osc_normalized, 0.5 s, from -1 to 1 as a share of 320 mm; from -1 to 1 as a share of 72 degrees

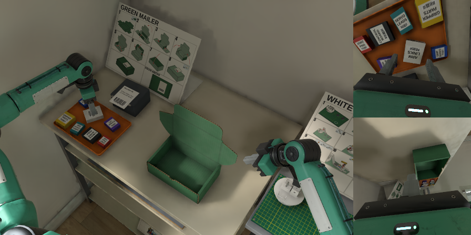R 665 -37 971, -1 62 -78, -100 0 0, 0. L 582 602 879, -1 1 -100, 50 87 0, 70. Base. Camera 81 -187 1896, 50 37 -78, 59 -81 0

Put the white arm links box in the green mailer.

[0.000, 0.000, 0.000, 0.000, 0.000, 0.000, 1.00, 0.014, 0.008, -0.110, 0.002, -0.004, -0.007, -0.27, 0.000, 0.000, 0.000]
